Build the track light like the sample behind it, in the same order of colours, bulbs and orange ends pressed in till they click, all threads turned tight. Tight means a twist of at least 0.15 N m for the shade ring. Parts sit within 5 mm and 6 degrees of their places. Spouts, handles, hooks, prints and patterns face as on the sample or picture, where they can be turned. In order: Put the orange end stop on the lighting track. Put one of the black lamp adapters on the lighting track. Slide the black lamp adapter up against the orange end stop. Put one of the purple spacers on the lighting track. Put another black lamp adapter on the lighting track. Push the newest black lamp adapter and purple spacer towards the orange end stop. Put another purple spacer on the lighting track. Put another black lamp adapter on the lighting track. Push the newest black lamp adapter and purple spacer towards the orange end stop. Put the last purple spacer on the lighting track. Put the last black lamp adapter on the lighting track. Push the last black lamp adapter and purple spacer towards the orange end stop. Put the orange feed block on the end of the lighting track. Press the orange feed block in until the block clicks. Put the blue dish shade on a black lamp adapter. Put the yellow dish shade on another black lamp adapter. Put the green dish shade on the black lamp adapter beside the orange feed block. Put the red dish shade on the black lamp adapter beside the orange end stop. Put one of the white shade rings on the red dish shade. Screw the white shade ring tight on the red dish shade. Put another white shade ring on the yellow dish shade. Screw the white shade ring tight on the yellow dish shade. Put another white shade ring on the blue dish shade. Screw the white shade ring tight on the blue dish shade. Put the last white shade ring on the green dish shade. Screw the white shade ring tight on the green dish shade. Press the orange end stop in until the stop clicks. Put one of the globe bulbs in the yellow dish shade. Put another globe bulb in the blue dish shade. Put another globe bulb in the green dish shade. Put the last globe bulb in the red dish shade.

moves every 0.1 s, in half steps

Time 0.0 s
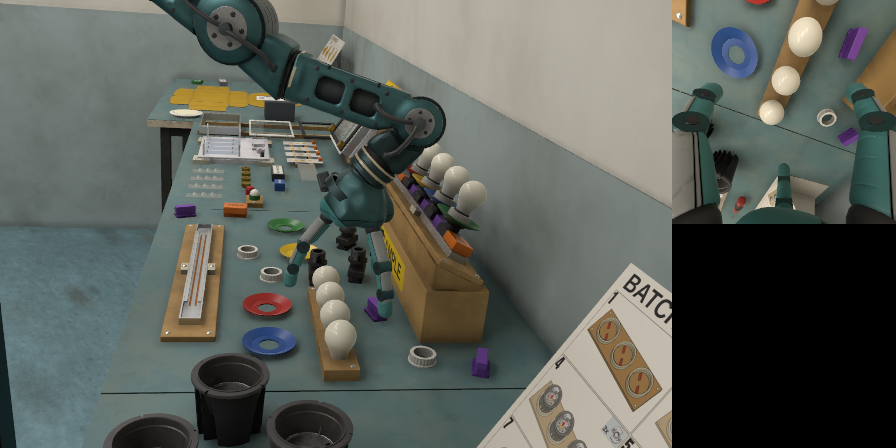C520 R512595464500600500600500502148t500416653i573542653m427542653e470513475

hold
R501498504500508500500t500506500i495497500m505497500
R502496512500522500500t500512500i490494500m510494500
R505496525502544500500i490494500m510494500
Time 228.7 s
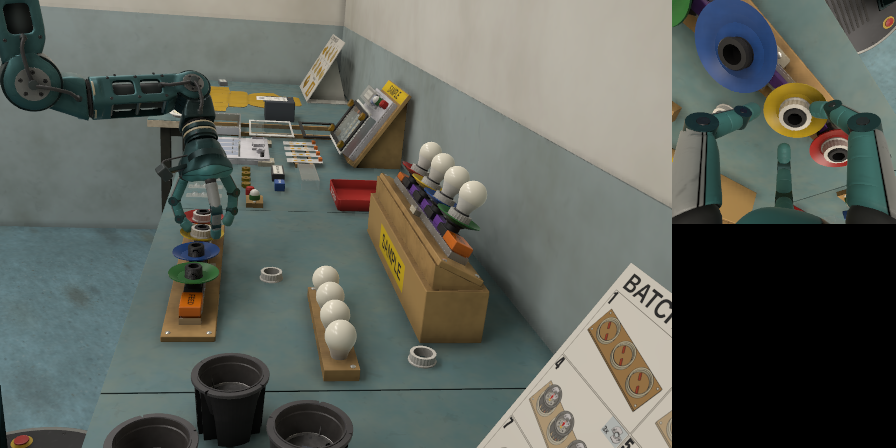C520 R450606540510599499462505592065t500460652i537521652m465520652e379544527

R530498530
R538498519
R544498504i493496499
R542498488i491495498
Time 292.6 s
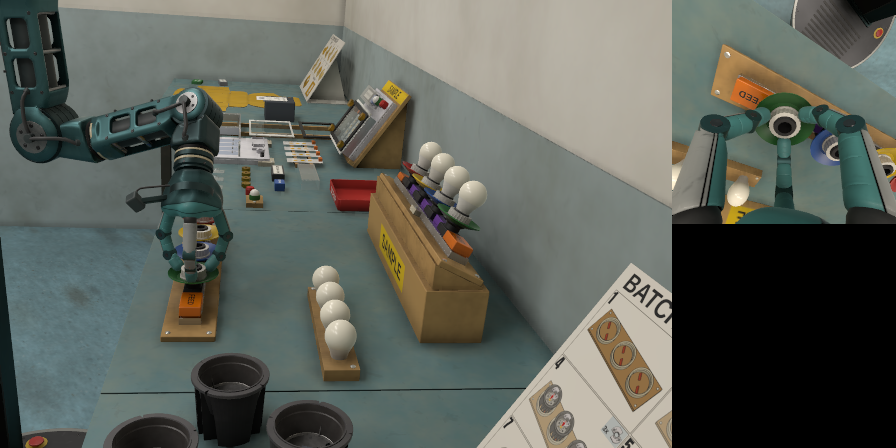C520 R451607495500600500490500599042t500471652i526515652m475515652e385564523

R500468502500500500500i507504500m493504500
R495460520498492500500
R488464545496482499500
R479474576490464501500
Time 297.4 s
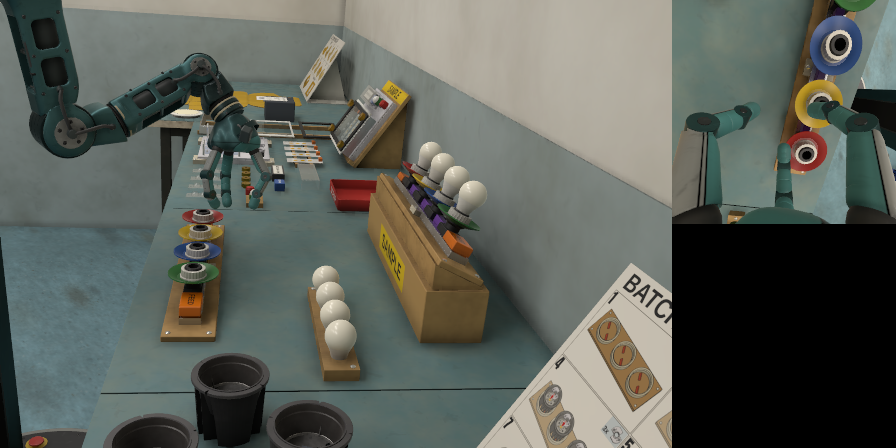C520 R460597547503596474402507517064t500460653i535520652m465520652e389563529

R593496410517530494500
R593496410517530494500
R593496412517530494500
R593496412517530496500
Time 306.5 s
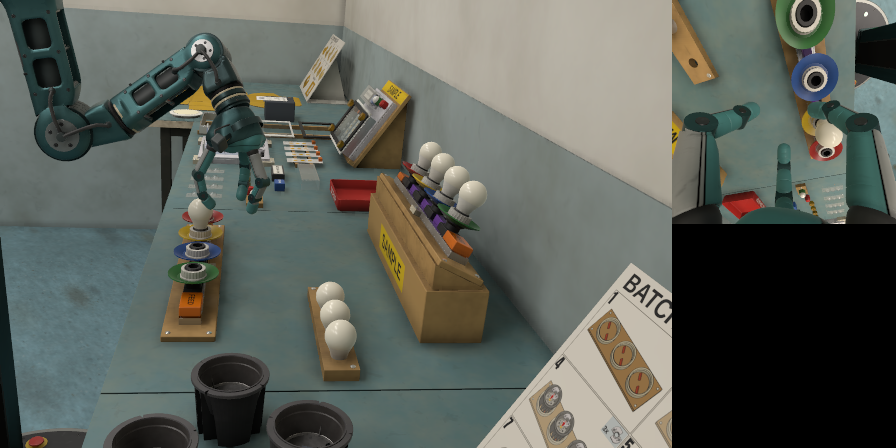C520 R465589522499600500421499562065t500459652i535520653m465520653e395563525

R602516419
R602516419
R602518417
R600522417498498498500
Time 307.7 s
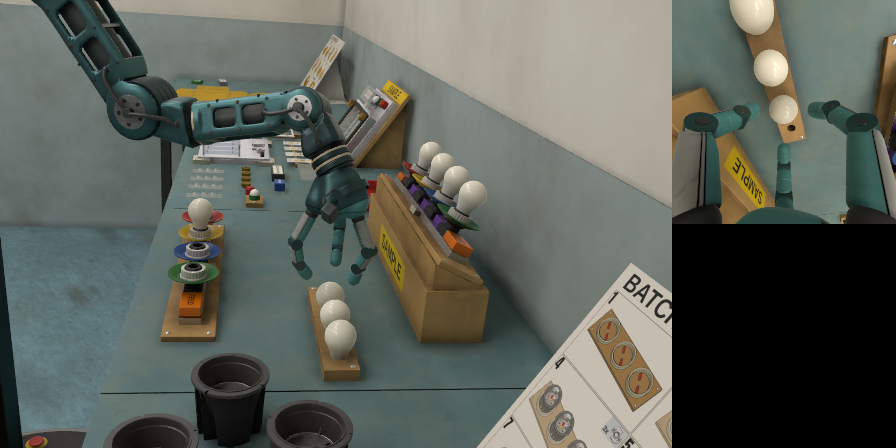C520 R506601488499600500421500561065t500459652i535520653m465520653e428549513

R502502500
hold
R500500500
hold
hold
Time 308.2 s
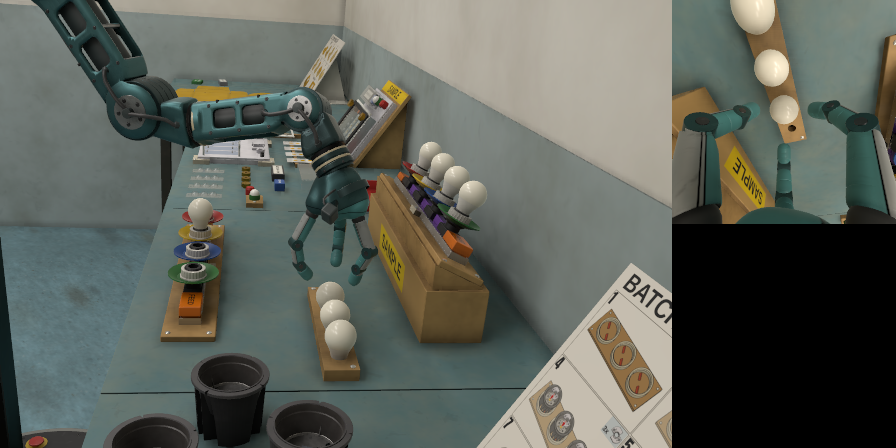C520 R506601488500600500421500561065t500459652i535520653m465520653e428549513

R500518500
R500538500500500498500
R500544500
R500538500
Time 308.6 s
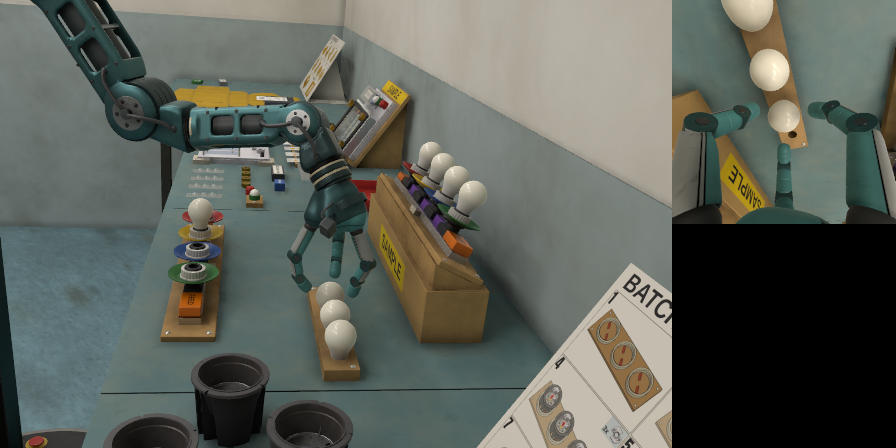C520 R506607488500600500421500561065t500459652i535520653m465520653e427550513

R502522500
hold
hold
hold
Rt500505500i495497500m505497500
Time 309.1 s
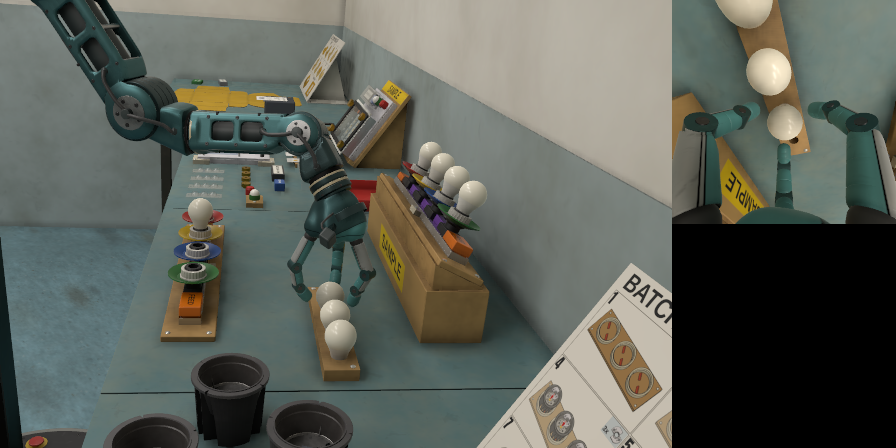C520 R506610488501600500421500561065t500459652i535520653m465520653e427549513

Rt500510500i490494500m510494500
Rt500511500i489494500m511494500
Rt500511500i489494500m511494500
Rt500502500i497498499m503498499
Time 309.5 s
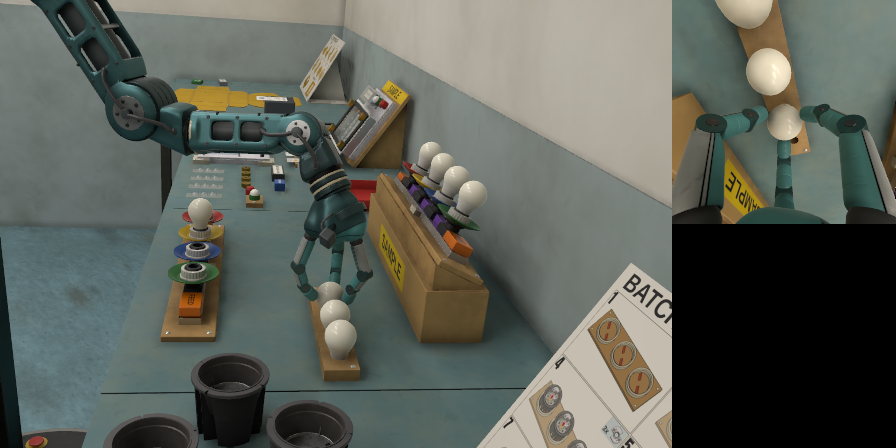C520 R506610488501600500421500561042t500470652i525514653m475515653e427549513

Rt500510497i487492494m513492494
Rt500518492i476486486m524486486
Rt500525487i469482480m531482480
R500494500t500524488m529483482
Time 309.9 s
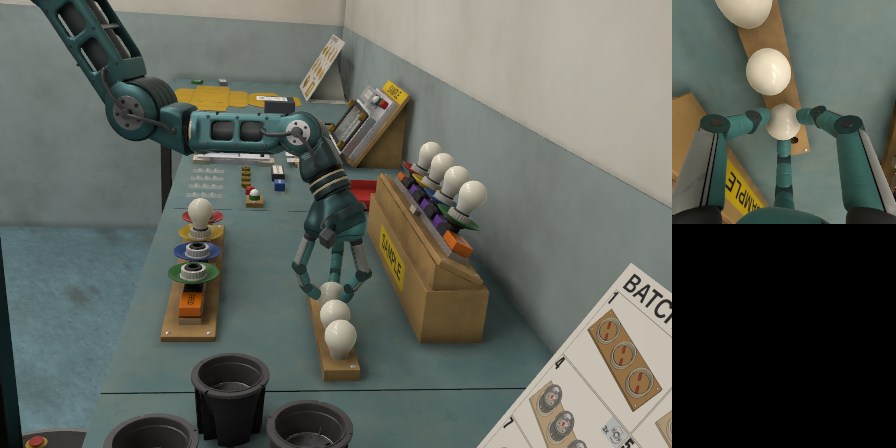C520 R506610488501600500421500561034t500474651i521512651m478512651e427549513

R500484500i471483482
R496472501
R487464506
R465458517500504500500
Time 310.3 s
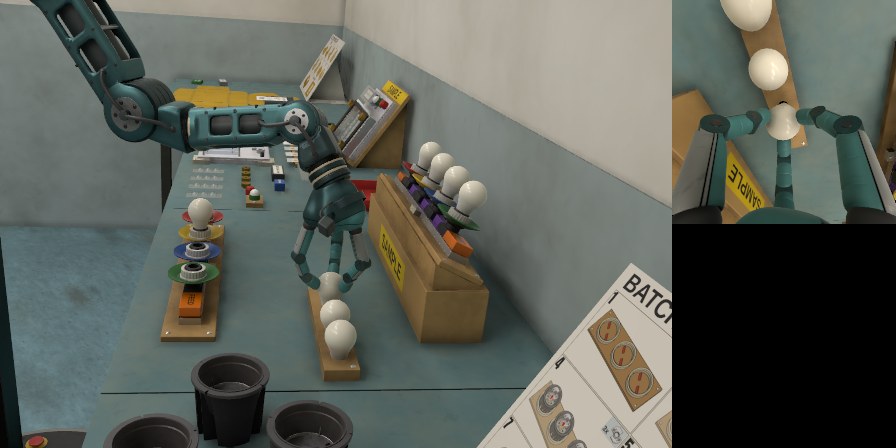C520 R505605489501600500421501561033t500474651i521512651m479512651e426550513

R435456531500508500500
R407456544500512502500
R390462551500516502500
R381466556502516502500
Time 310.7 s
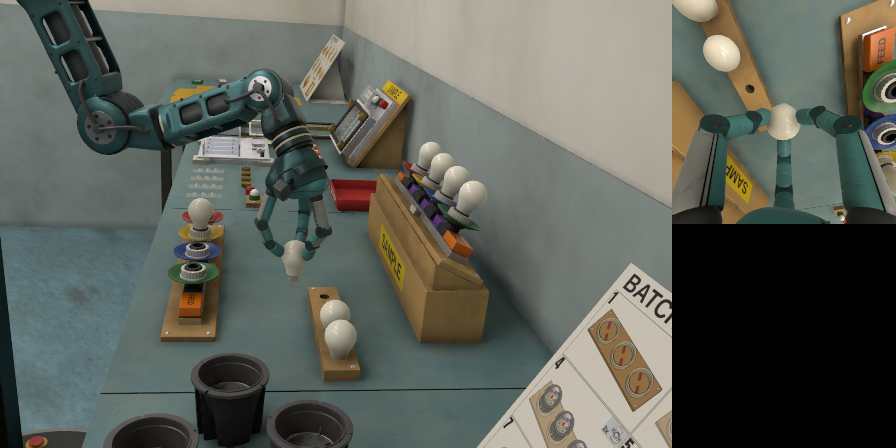C520 R488596497501600499426501567033t500474651i521512651m479512651e412558519

R379470556502516502500
R381474556500516502500
R381476556500518502500
R388484551502516502500
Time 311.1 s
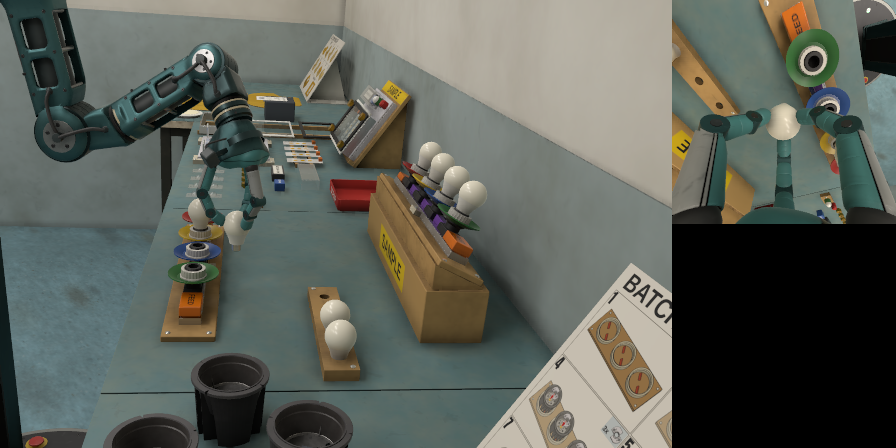C520 R463590510501600499434501576033t500474651i521512651m479512651e392563523

R403496545502512502500
R431508533
R463514517
R487514506
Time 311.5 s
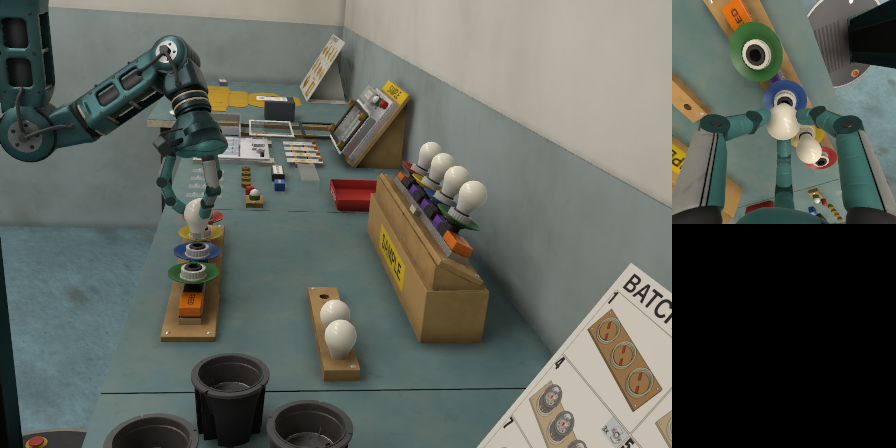C520 R448590517501600500439501579033t500474651i521512651m479512651e379564523

hold
R500502500
hold
hold
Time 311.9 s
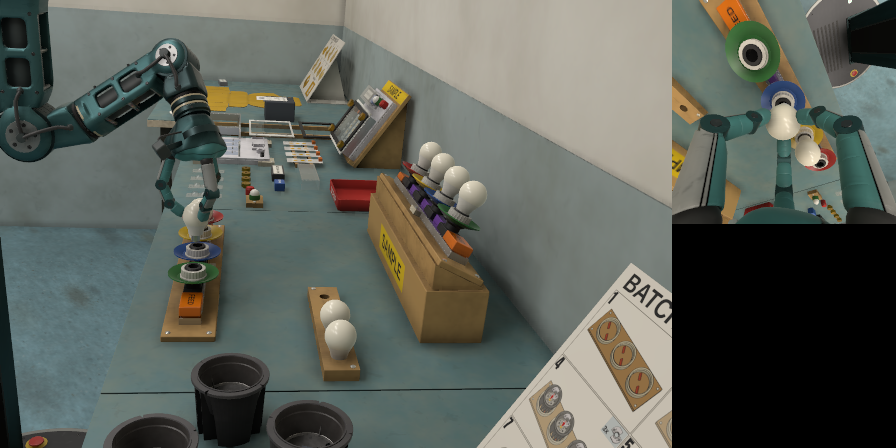C520 R447591517500600500439500579033t500474651i521512651m479512651e378564523

hold
hold
R502504502498502498500
R503510505496502497500
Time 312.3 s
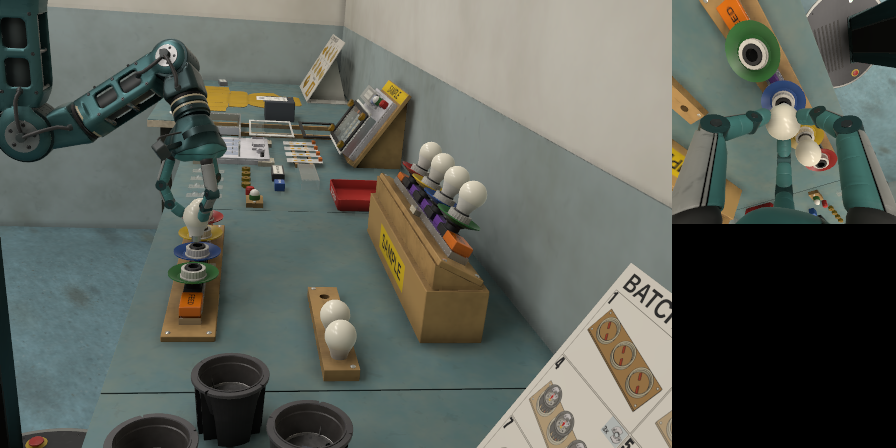C520 R447592517501600499439501579033t500474651i521512651m479512651e378564523

R501514504496500497500
R500516502
R500514500
R500512500
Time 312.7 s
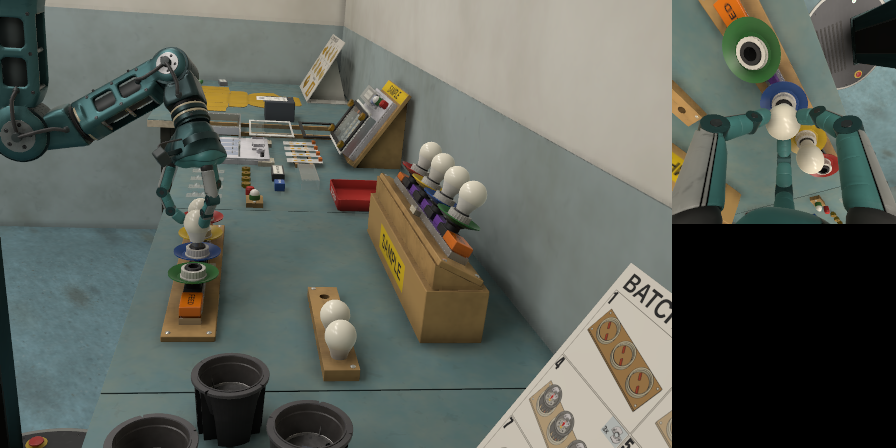C520 R448595518502600498439503579033t500474651i521512651m479512651e376564522

R500508500
hold
hold
hold
R500506500
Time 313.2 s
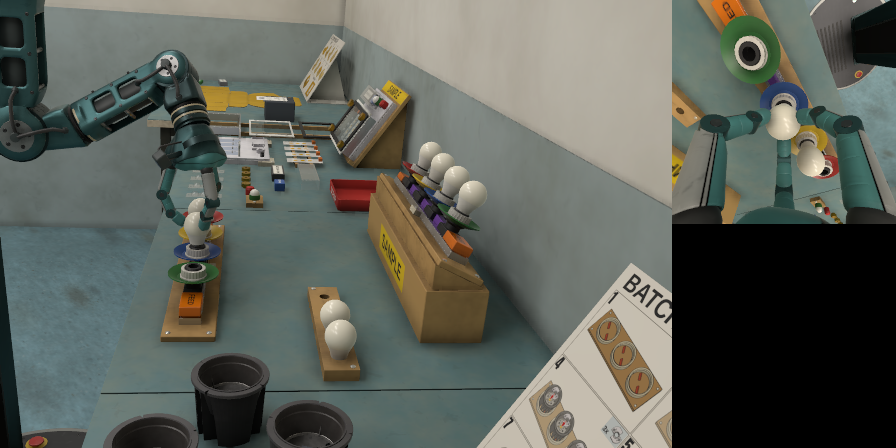C520 R448596518502600498439503579033t500474651i521512651m479512651e376564522

R500512500i472483483m528483483
R500516500i472483483m528483483
R500520500i472483483m528483483
R500526500i472483483m528483483
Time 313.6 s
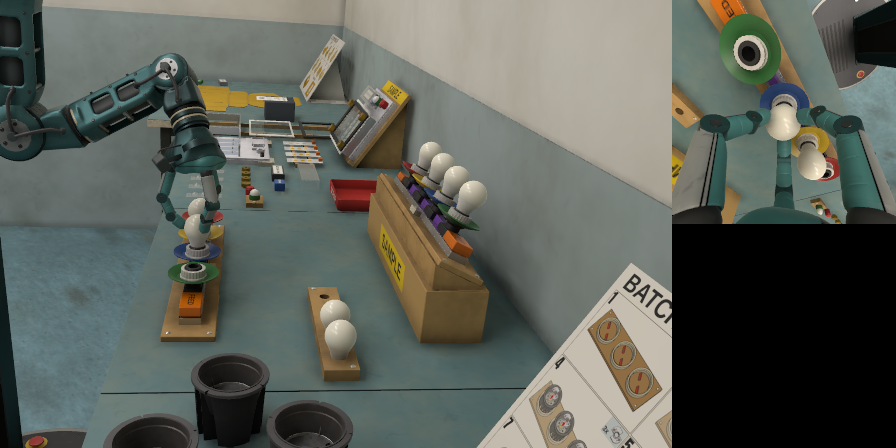C520 R448597518503600498439504579034t500474651i521512651m479512651e375564522

R500530500
R500530500
hold
hold
R500516500t500512495i484491493m516491493
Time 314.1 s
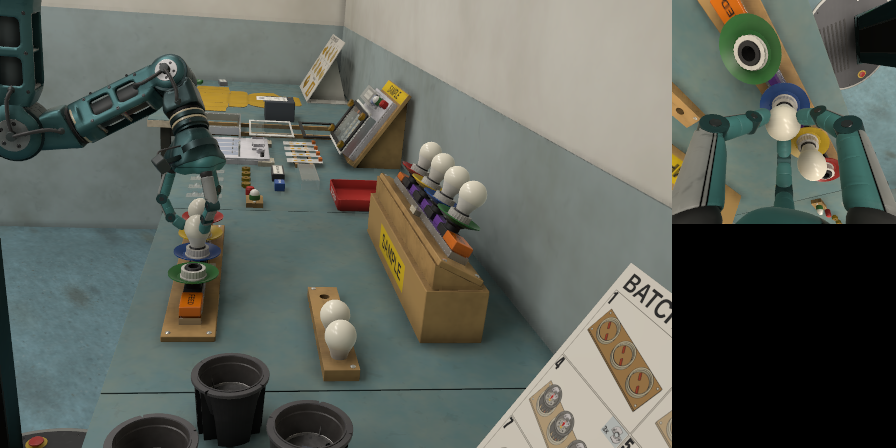C520 R448597518504600498439504579034t500474651i521512650m479512650e375564522

R500506500t500500501i499500500m501500500
R500504500t500499500i501500500m499500500
Rt500499500i501501500m499501500
R498506500500502500500t500498499i501501500m499501500
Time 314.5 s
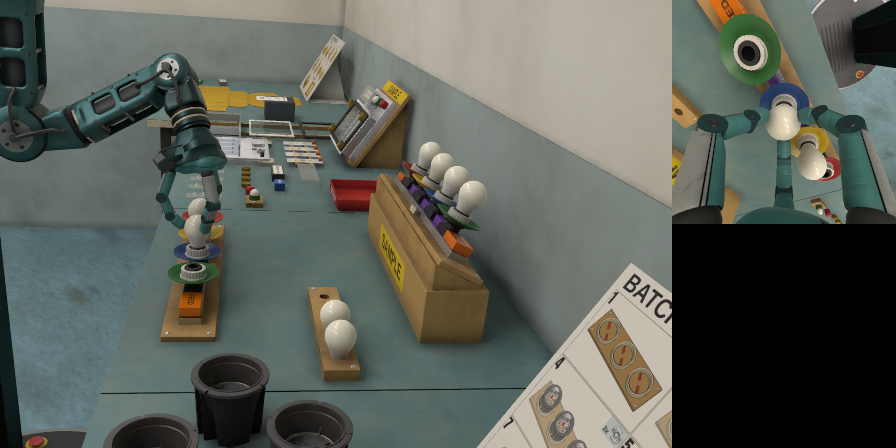C520 R448597518502600498439503579038t500472651i523513651m477513651e375564522

Rt500498500i502501500m498501500
Rt500490501i510506501m490506501
Rt500486501i513507501m487507501
R500500500500502500500t500488501i510506501
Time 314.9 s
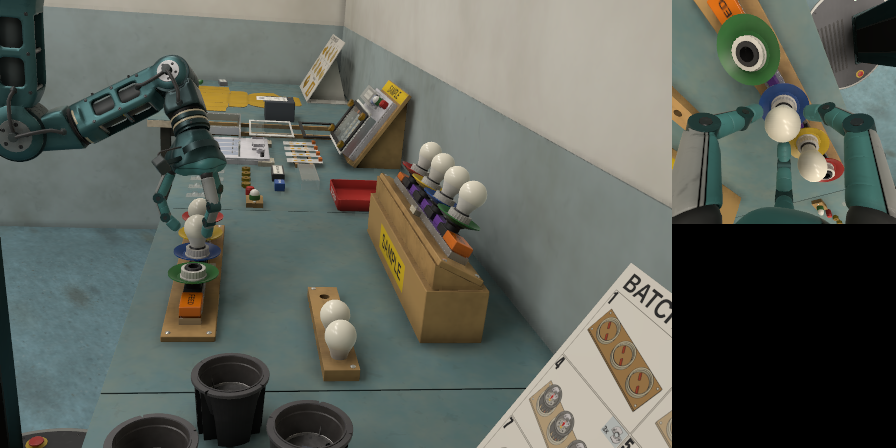C520 R448598518502600498440503580060t500461652i532519652m467519652e375564522

R500496500t500496501i505503501m495503501
R500480500
R502462498t500502500
R514454490500502500500
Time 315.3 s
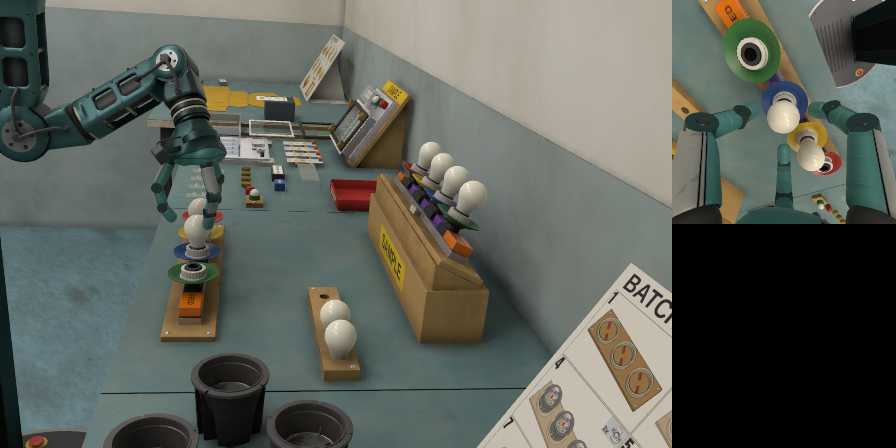C520 R448592517503600498440503580065t500459652i535520652m464521652e377564522

R528456474500504502500
R554468449502512502500
R579484428502518500500m501500500
R593496414500522500500
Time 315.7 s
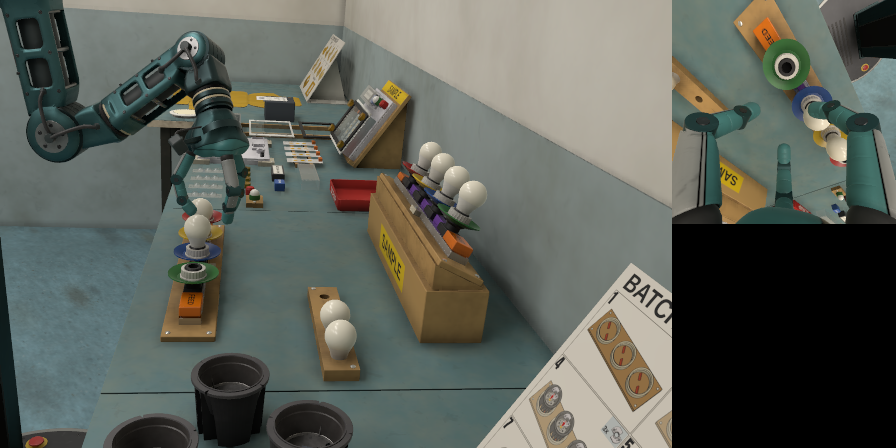C520 R460587505502600499449502586065t500460652i535520652m465520652e391563523

R598502409500524500500
R600504407500526500500
R600506405500526500500
R600508407500526500500
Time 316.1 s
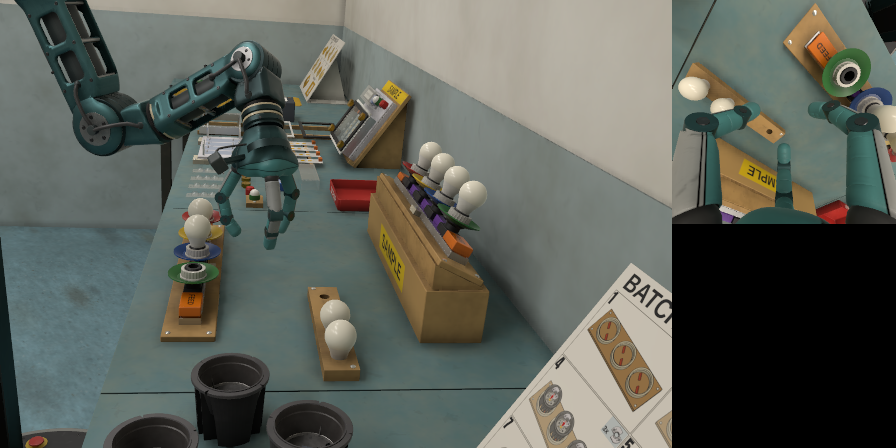C520 R481588485500600500465500594064t500460652i535520652m465520652e413557516

R600508409500526500500
R597506411498524500500
R593506414498524500500
R583506425498520498500
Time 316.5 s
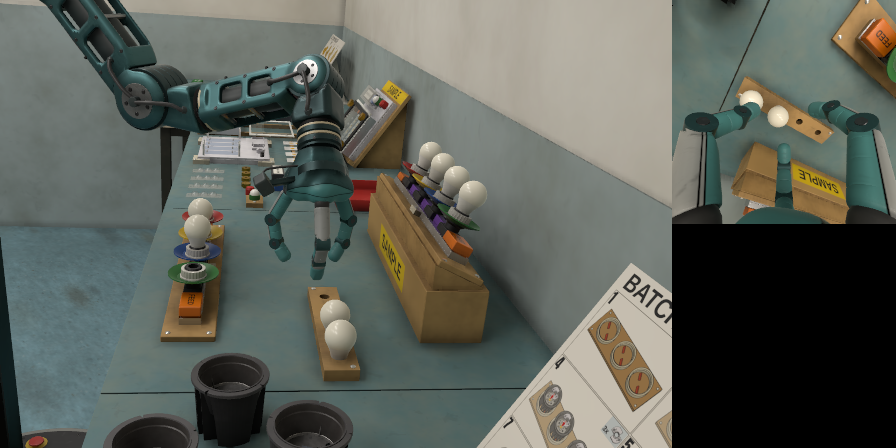C520 R500589466499600500483499598064t500460652i535520652m465520652e434543506

R574506436498514498500
R553504455
R530502474498502498500
R514502490
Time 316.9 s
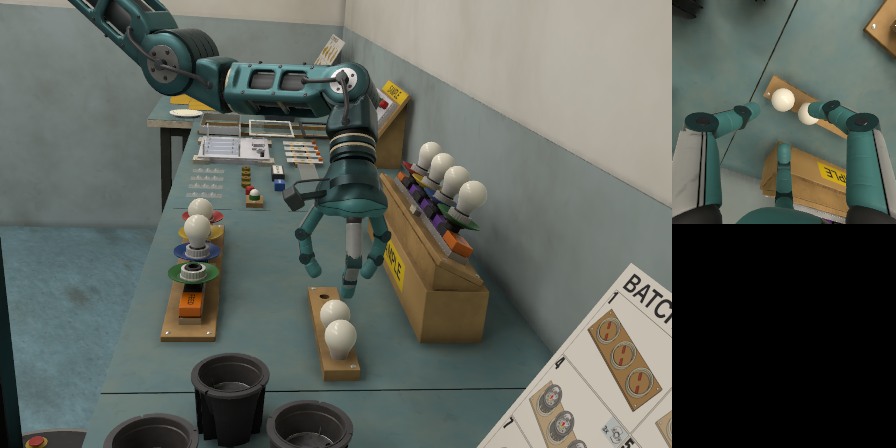C520 R510589457499600500487500599064t500460652i535520652m465520652e446528498

hold
hold
hold
hold
hold
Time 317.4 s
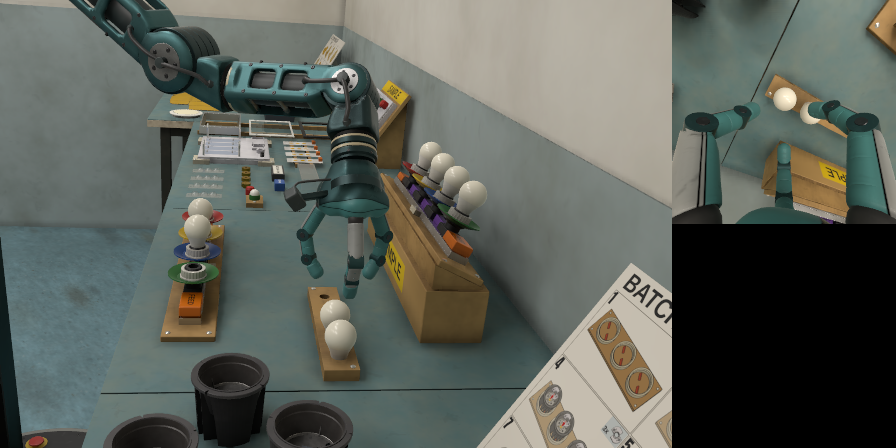C520 R510590457500600500487500599064t500460652i535520652m465520652e446528498

R500508502e500506500
R500522502e500520500
R500538500e502534500
R500546500e502542500
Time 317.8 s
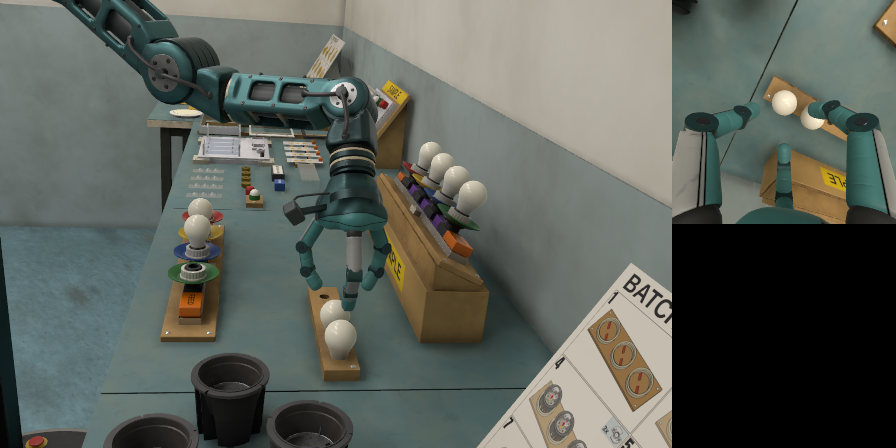C520 R510595457500600500487500599064t500460652i535520652m465520652e446531498

R500544500e500542500
R500534500e500540500
R500516500e502526500
hold
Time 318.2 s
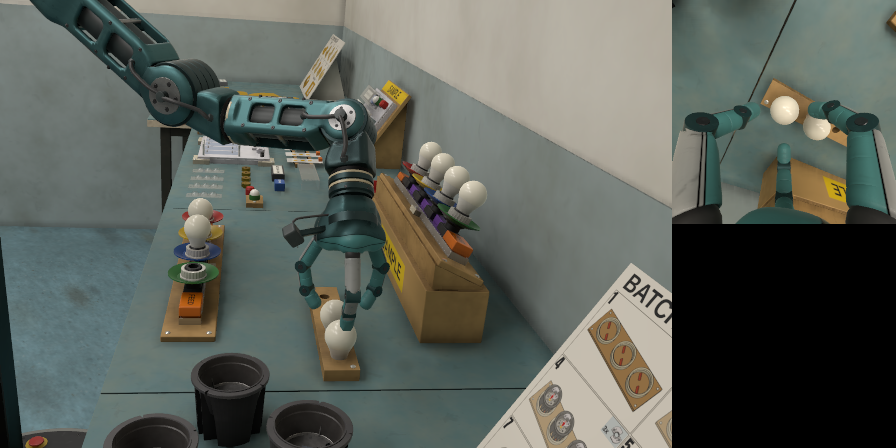C520 R510601457500600500487500599064t500460652i535520652m465520652e446539498

hold
hold
hold
R500520502
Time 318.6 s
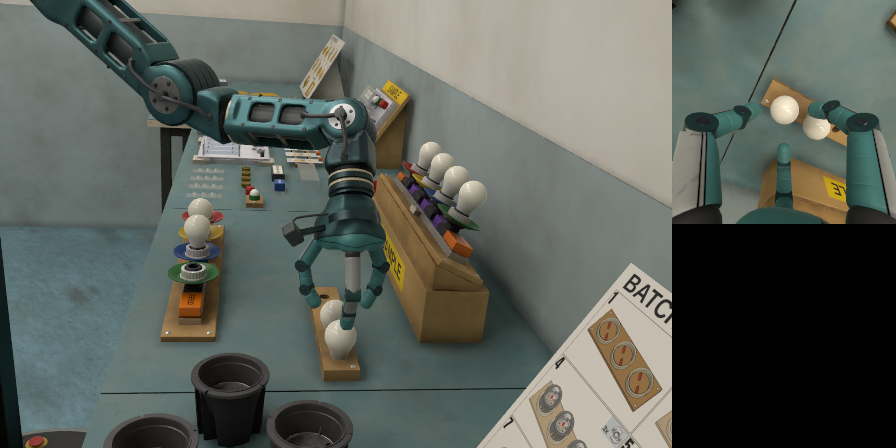C520 R510601457500600500487500599064t500460652i535520652m465520652e446539498

R501540504
R501546504
R502538500
R500524500
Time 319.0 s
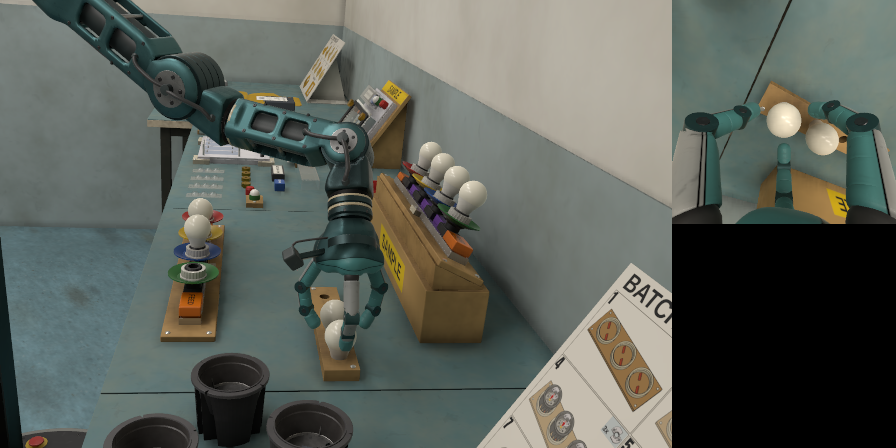C520 R510610458500600500487500599064t500460652i535520652m465520652e448537498

hold
hold
hold
Rt500505500i495497500m505497500
Rt500511500i490494500m510494500
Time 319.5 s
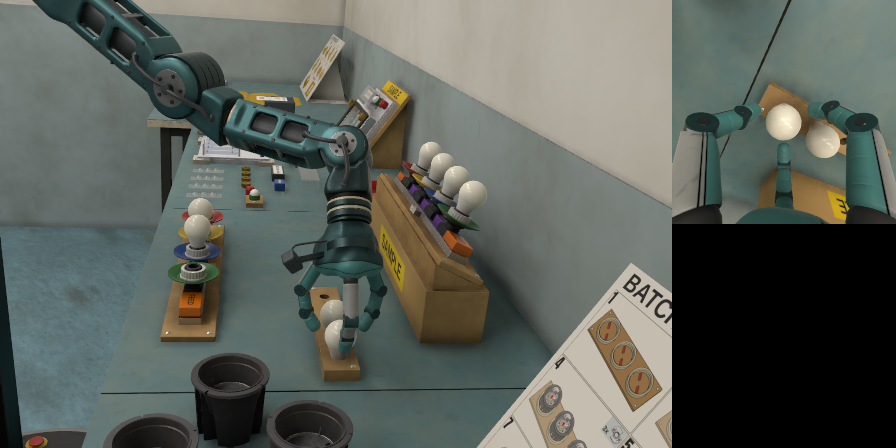C520 R510610458500600500487500599060t500462652i533519652m467519652e448537498

Rt500511500i490494500m510494500
Rt500511500i490494500m510494500
Rt500503500i496498499m504498499
Rt500511496i486492494m514492494
Rt500520491i475485486m525486486
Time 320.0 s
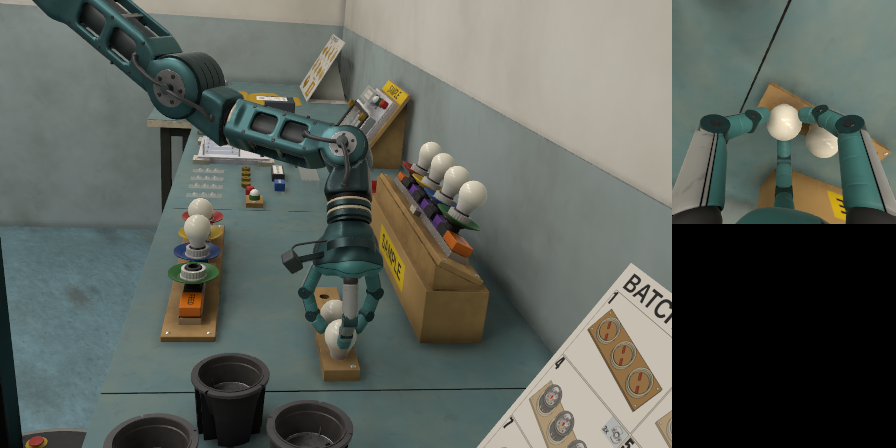C520 R510610458500600500487500599036t500473652i523513652m477513651e448537498

Rt500526487i468482480m531482480
R500494500m530483481
R500482498i470483481m529483482
R496470501
R485462508502498500500
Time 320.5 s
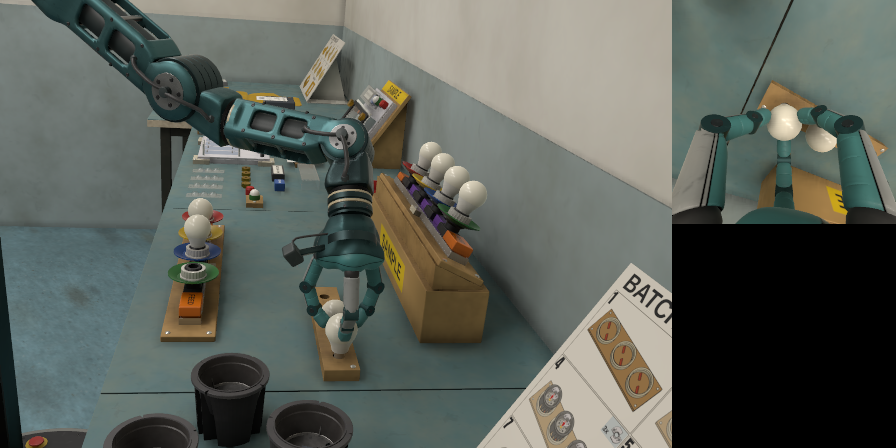C520 R510607458500600500487500599035t500474651i523513651m478513651e447539498

R469460520502494500500t500523489
R451464530500488500500
R438470538500484500500
R427470544500480500500
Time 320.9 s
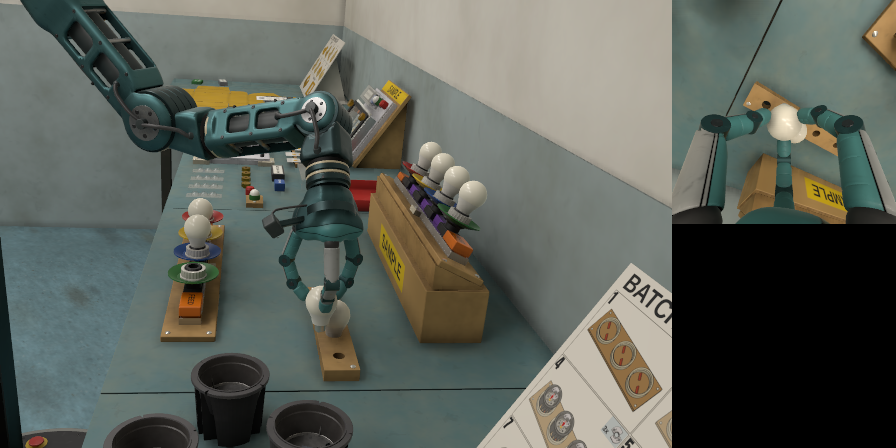C520 R501599463501600500479500598035t500474651i523513651m478513651e436552503

R412470552500476502500
R396472562500472502500
R388472567502470502500
R383472571502468502500
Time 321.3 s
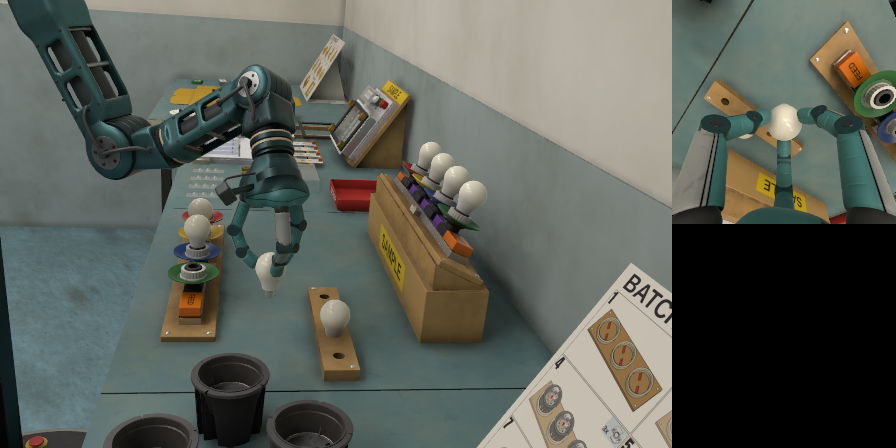C520 R481593476501600500461501592035t500474651i523513651m478513651e418566511

R383474571502468502500
R387480569500470502500
R401492561500476502500
R421504548502482502500
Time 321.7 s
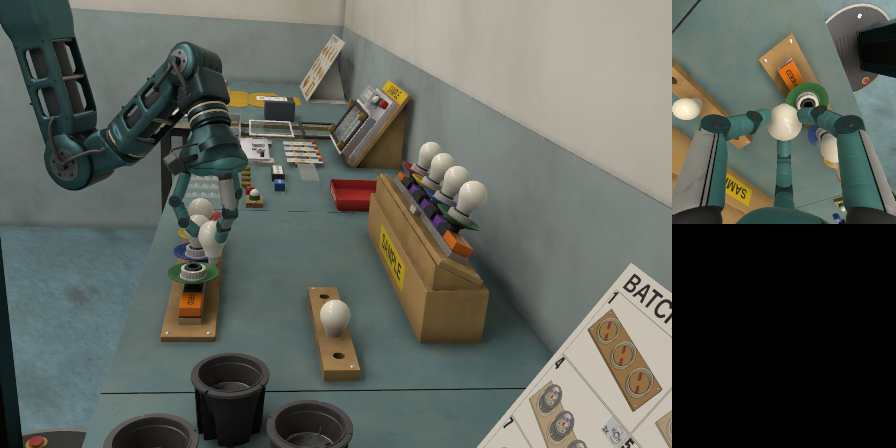C520 R457589491501600499443501582035t500474651i523513651m478513651e398574519

R454512528
R480514511
R495510503
hold
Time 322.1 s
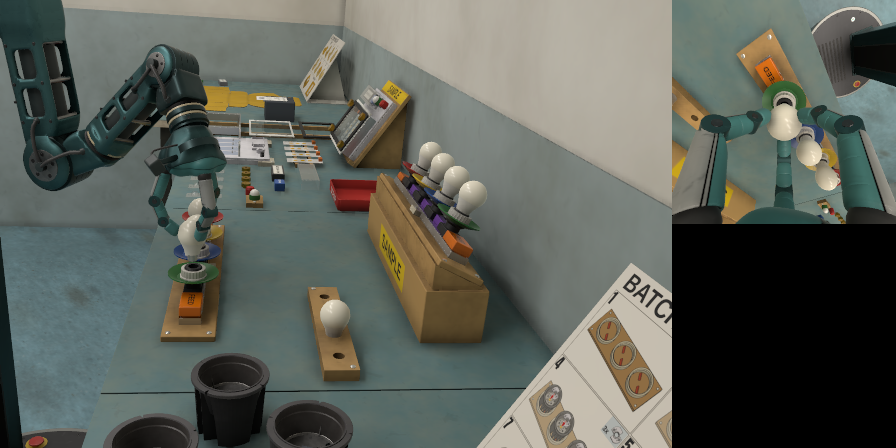C520 R451591495500600500439500579035t500474651i523513651m478513651e390575521

hold
hold
hold
R502504502
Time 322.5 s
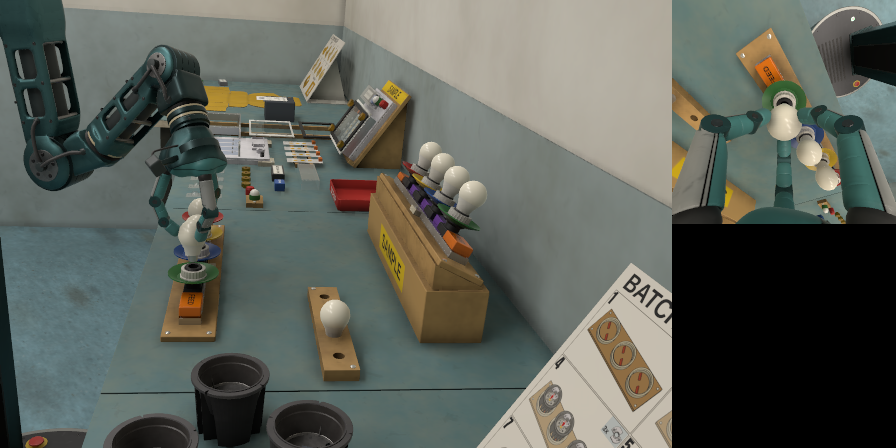C520 R451591495500600500439500580035t500474651i523513651m478513651e391575521

R501510504498500500500
R499516504
R500516502
R500516502
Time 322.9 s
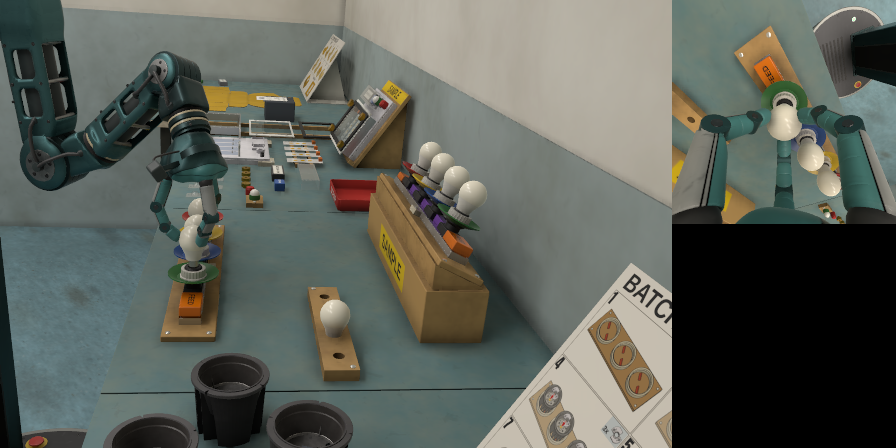C520 R451594495500600499439501580035t500474651i523513651m478513651e388575521

R500514500
hold
hold
hold
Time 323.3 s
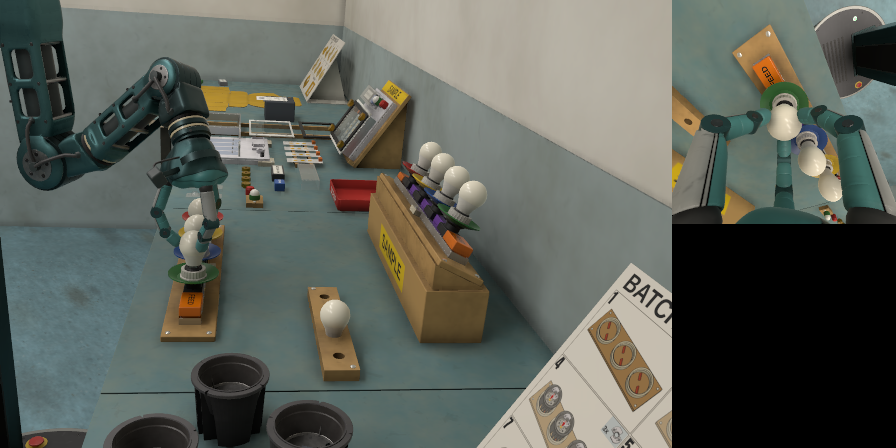C520 R451596495500600499439500580035t500474651i523513651m478513651e387575522

R500506500
R500514500
R500518500
R500518502
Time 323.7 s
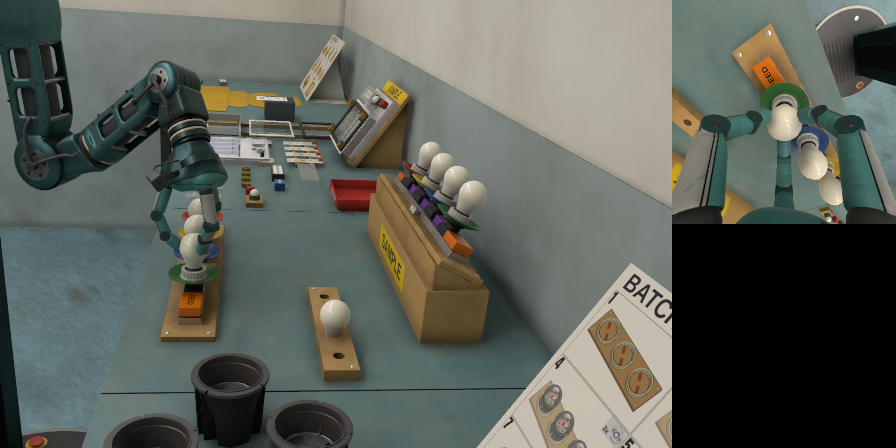C520 R451597495501600499439501579035t500474651i523513651m478513651e386575522

R500526502
R500530500
R500530500
hold
hold
